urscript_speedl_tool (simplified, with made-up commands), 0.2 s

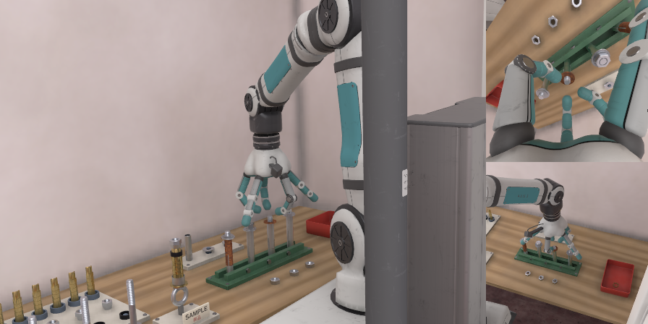R 39 399 1340, 0 100 0, -71 0 71, 38, tips 0 -27 132, 113 -37 129, 15 22 133, -16 22 133, -113 -37 129. Camera 1337, -1 20 98, 100 5 0

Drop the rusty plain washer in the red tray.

speedl(in_tool([0.002, -0.003, 0.058, 0.00, 0.00, 0.00]), a=5)
rq_move(203)
set_thumb([0.000, 0.018, -0.014])
set_index([-0.014, 0.006, 0.010])
set_middle([-0.010, -0.016, -0.010])
set_ring([0.010, -0.016, -0.010])
set_little([0.000, 0.000, 0.000])
